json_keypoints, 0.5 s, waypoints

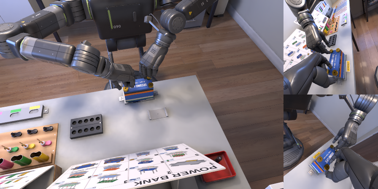R 455 -54 120, 0 0 -100, -24 97 0, 15, tips 15 26 125, 15 68 125, 6 44 74, -10 40 66, -21 39 59. L 415 52 119, 0 1 -100, -56 83 0, 15, tips 15 -25 125, 15 -68 125, 6 -43 74, -10 -40 66, -22 -39 60. Base. Camera 899 -52 669, -57 8 -82, 19 98 -3
{"right": {"points": [454.7, -53.3, 240.0, 458.8, -70.6, 120.0, 450.2, -36.8, 119.9], "thumb": [14.7, 25.6, 124.6], "index": [14.9, 67.7, 125.0], "middle": [6.3, 43.5, 73.8], "ring": [-9.8, 40.3, 65.8], "little": [-21.3, 38.6, 59.4]}, "left": {"points": [414.6, 51.1, 239.0, 405.0, 66.5, 119.1, 424.6, 37.3, 118.9], "thumb": [15.2, -25.3, 124.7], "index": [14.9, -68.0, 125.5], "middle": [6.4, -43.0, 74.3], "ring": [-9.8, -40.3, 66.0], "little": [-21.5, -39.0, 59.6]}, "base": [0.0, 0.0, 0.000]}

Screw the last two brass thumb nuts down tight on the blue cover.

{"right": {"points": [455.3, -52.4, 238.6, 469.7, -60.6, 118.6, 440.2, -44.4, 118.7], "thumb": [14.9, 25.7, 124.6], "index": [14.7, 67.1, 124.9], "middle": [6.2, 43.3, 73.5], "ring": [-9.9, 40.3, 65.0], "little": [-20.7, 39.0, 58.0]}, "left": {"points": [414.8, 51.2, 238.9, 397.0, 54.2, 118.9, 432.4, 48.9, 118.8], "thumb": [14.5, -25.0, 124.7], "index": [14.7, -67.7, 125.4], "middle": [6.3, -43.1, 74.6], "ring": [-9.9, -40.3, 65.2], "little": [-21.1, -38.9, 59.1]}, "base": [0.0, -0.4, 0.000]}
